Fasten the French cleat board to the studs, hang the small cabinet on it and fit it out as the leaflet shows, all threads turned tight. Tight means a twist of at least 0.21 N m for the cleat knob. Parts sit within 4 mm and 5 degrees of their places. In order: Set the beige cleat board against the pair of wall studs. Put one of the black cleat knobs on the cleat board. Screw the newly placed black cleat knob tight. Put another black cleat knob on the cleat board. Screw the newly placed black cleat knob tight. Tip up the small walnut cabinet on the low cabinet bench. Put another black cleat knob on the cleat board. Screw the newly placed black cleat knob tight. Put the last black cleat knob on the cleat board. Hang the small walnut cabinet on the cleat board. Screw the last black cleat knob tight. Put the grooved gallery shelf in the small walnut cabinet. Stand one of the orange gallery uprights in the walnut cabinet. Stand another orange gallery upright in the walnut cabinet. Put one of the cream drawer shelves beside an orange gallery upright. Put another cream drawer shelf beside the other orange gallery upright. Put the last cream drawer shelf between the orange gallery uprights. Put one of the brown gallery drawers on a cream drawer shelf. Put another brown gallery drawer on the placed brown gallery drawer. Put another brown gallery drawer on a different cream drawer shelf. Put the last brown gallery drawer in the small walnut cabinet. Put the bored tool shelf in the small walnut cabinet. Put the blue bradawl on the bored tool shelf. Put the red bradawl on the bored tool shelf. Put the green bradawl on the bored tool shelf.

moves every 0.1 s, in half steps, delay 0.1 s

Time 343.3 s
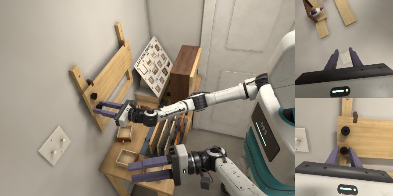C545 R416658399406499535535498594042e540680414 L465639308401499488497404527044e549604253

R500500500605500461500e491464527
R500500500604500459500
R500500500602500460500
R500500500603500462500
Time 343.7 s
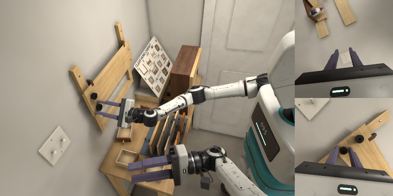C545 R416658399406500534523424561042e538673420 L465639308401499488497404527044e549604253

R500500500603500462500e494458517
R498500501603500462500
R498498501605500461500
R500500500605500461500
